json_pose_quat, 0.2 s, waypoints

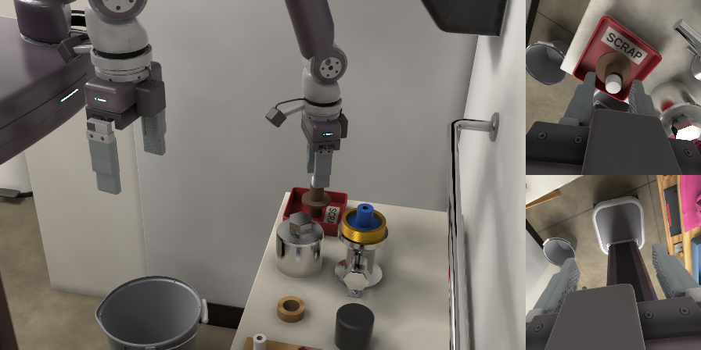R 287 13 318, 0 0 -100, 0 -100 0, 94. L 397 431 97, 0 0 -100, 55 -83 1, 44. Camera 731 -605 758, -34 78 -52, 92 40 1
{"right": {"position": [0.287, 0.013, 0.318], "rotation": [0.001, 1.000, 0.000, -0.001], "gripper": 0.094}, "left": {"position": [0.397, 0.431, 0.097], "rotation": [0.003, 0.957, 0.290, 0.002], "gripper": 0.044}}

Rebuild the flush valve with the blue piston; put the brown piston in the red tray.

{"right": {"position": [0.286, 0.012, 0.317]}, "left": {"position": [0.397, 0.430, 0.087], "rotation": [0.001, 0.957, 0.289, 0.001]}}
